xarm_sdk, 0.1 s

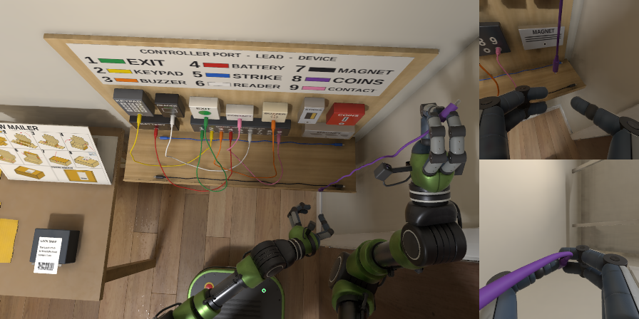R 581 -295 805, 51 24 82, -85 7 52, 0, tips 0 -8 126, 12 8 130, -12 11 131. L 487 -239 179, 77 -35 -53, -42 -91 0, 31, tips 0 24 130, 12 -23 130, -12 -23 130. Base. Camera 394 -37 1268, 22 3 -98, 5 -100 -2
right.set_servo_cartesian([580.9, -294.9, 805.3, 32.1, 14.0, 94.2])
right.set_gripper_position(3)
right.move_thumb(0.0, -7.8, 126.2)
right.move_index(11.5, 8.2, 130.0)
right.move_middle(-11.5, 11.3, 130.9)
left.set_servo_cartesian([487.4, -238.8, 179.5, -179.6, -57.9, -25.0])
left.set_gripper_position(206)
left.move_thumb(0.0, 24.5, 130.0)
left.move_index(11.5, -23.2, 130.3)
left.move_middle(-11.5, -23.3, 130.2)
base.move(0.0, 0.0, 0.0)

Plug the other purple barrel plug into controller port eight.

right.set_servo_cartesian([580.8, -295.1, 805.3, 32.1, 14.0, 94.2])
right.set_gripper_position(0)
right.move_thumb(0.0, -0.8, 122.5)
right.move_index(11.5, 1.8, 126.4)
right.move_middle(-11.5, 1.7, 125.6)
left.set_servo_cartesian([490.5, -240.7, 179.6, -178.7, -58.2, -26.0])
left.set_gripper_position(208)
left.move_thumb(0.0, 24.4, 130.1)
left.move_index(11.5, -23.5, 130.3)
left.move_middle(-11.5, -23.5, 130.1)
base.move(0.1, 0.0, 0.0)
